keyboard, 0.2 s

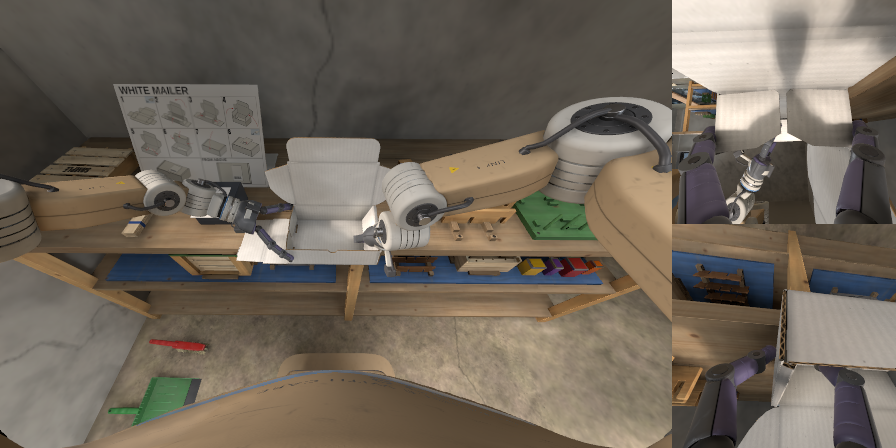R 102 500 335, -3 87 50, -100 0 -6, 25, tips 0 -16 144, 0 25 146. L -113 485 352, 85 53 0, 0 0 100, 126, tips 0 83 142, 0 -83 142. Base. Head 0 52. Camera 533, 0 79 61, 100 0 0

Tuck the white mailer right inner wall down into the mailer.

R> d2 r1 s1 x17 thumb 0 3 0 index 0 -4 -1
